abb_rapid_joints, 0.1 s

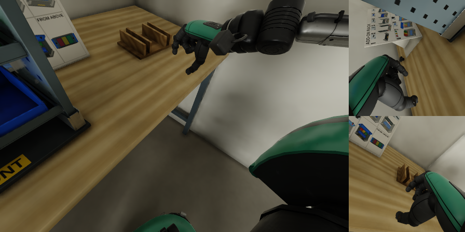R joints 58 119 -37 144 65 -31 54, 472 -296 131, 34 5 -94, 93 13 34, 33, tips 15 14 125, 15 80 125, 6 43 74, -10 40 66, -21 39 60. L joints 34 67 27 94 88 -94 -67, 507 509 176, 40 25 -88, -51 86 1, 32, tips 15 -14 124, 15 -79 125, 7 -43 74, -10 -40 66, -21 -39 60. Torso joints 127. Base. Head -34 38. Camera 192 -48 352, 45 -44 -78, -53 -83 16
T_ROB_R: MoveAbsJ [58.0,118.7,-36.9,143.6,65.5,-31.3,53.9], vmax, fine, tool0;
T_ROB_R: g_MoveTo 32.7;
T_ROB_R: Set_thumb [15.0,13.9,124.8];
T_ROB_R: Set_index [15.1,79.7,125.4];
T_ROB_R: Set_middle [5.7,43.4,74.3];
T_ROB_R: Set_ring [-9.7,40.2,65.9];
T_ROB_R: Set_little [-21.1,39.5,59.7];
T_ROB_L: MoveAbsJ [33.9,67.2,26.6,94.2,88.1,-94.0,-67.1], vmax, fine, tool0;
T_ROB_L: g_MoveTo 32.3;
T_ROB_L: Set_thumb [14.9,-14.0,124.4];
T_ROB_L: Set_index [14.7,-79.2,125.4];
T_ROB_L: Set_middle [6.5,-43.5,74.2];
T_ROB_L: Set_ring [-9.7,-40.2,66.0];
T_ROB_L: Set_little [-21.0,-38.8,59.8];
Set_torso [127.5];
Set_base [0.0,0.0,0.0];
Set_head [-33.8,37.9];

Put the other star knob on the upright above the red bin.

T_ROB_R: MoveAbsJ [58.1,119.0,-37.2,143.5,65.5,-30.9,53.7], vmax, fine, tool0;
T_ROB_R: g_MoveTo 32.9;
T_ROB_R: Set_thumb [14.8,13.8,124.3];
T_ROB_R: Set_index [15.5,79.7,124.8];
T_ROB_R: Set_middle [6.2,43.4,74.0];
T_ROB_R: Set_ring [-9.8,40.2,65.7];
T_ROB_R: Set_little [-20.8,39.5,59.7];
T_ROB_L: MoveAbsJ [33.8,67.1,26.8,94.5,88.0,-94.0,-67.0], vmax, fine, tool0;
T_ROB_L: g_MoveTo 32.0;
T_ROB_L: Set_thumb [15.0,-14.4,123.7];
T_ROB_L: Set_index [14.6,-79.4,125.4];
T_ROB_L: Set_middle [6.6,-43.5,74.1];
T_ROB_L: Set_ring [-9.7,-40.6,66.0];
T_ROB_L: Set_little [-20.7,-38.8,59.8];
Set_base [18.0,35.1,-6.2];
